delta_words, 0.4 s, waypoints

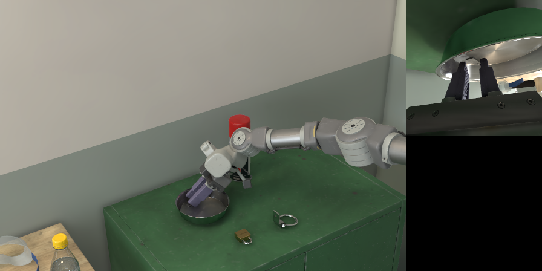R -62 1021 1467, -68 72 -13, 21 2 -98, 22. Camera 1053, -2 49 87, 100 3 0

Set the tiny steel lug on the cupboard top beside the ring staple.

R down 2 close 22
